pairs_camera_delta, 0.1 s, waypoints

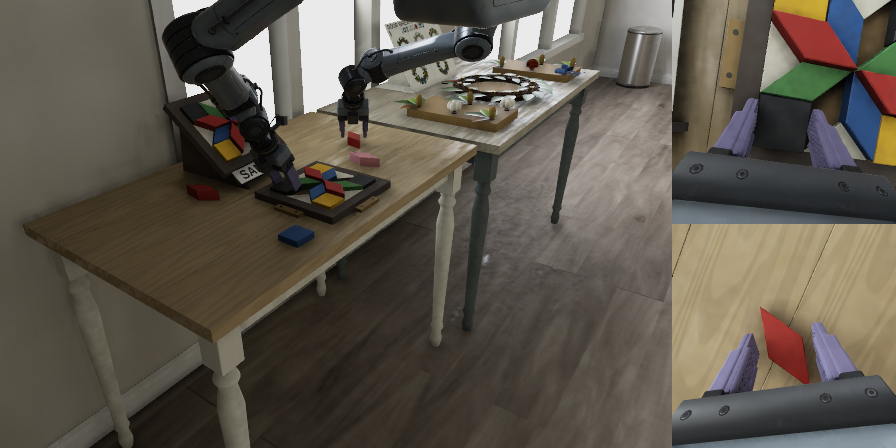R 57 -294 1717, 5 57 82, 100 1 -7, 60. L -128 -110 1385, 30 60 74, 80 28 -54, 56. Base. Camera 603, -2 -88 -48

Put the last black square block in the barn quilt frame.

R: position x=+0 y=-1 z=+0 grip=-31 | L: position x=+0 y=+0 z=+0 grip=+11 | base forward=+0 left=+0 turn_left=+0.1
